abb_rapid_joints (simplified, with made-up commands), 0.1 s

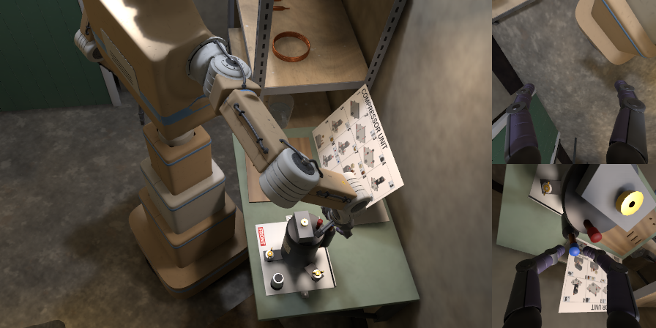R joints 71 105 -110 95 -40 13 -10, 183 -596 1046, 23 16 -96, -4 99 16, 28, tips 0 -23 146, 0 22 147. L joints -31 4 8 66 -6 -31 45, 39 356 727, 7 6 -100, -69 -72 -9, 126, tips 0 74 146, 0 -73 147. Torso joints 744. Base. Camera -378 -858 2181, 35 42 -84, 81 -59 4
T_ROB_R: MoveAbsJ [71.0,105.2,-110.1,95.2,-39.7,13.2,-10.2], v10, fine, tool0;
T_ROB_R: g_MoveTo 28.2;
T_ROB_R: Set_thumb [0.0,-22.9,146.3];
T_ROB_R: Set_index [0.0,21.9,146.7];
T_ROB_L: MoveAbsJ [-31.1,4.2,8.4,65.7,-5.6,-30.9,44.7], v10, fine, tool0;
T_ROB_L: g_MoveTo 126.1;
T_ROB_L: Set_thumb [0.0,74.1,145.9];
T_ROB_L: Set_index [0.0,-73.3,147.0];
Set_torso [744.4];
Set_base [0.0,0.0,0.0];

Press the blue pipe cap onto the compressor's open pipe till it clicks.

T_ROB_R: g_MoveTo 18.0;
T_ROB_R: Set_thumb [0.0,-16.9,146.3];
T_ROB_R: Set_index [0.0,16.9,146.7];
T_ROB_L: Set_thumb [0.0,75.0,145.6];
T_ROB_L: Set_index [0.0,-73.5,147.1];
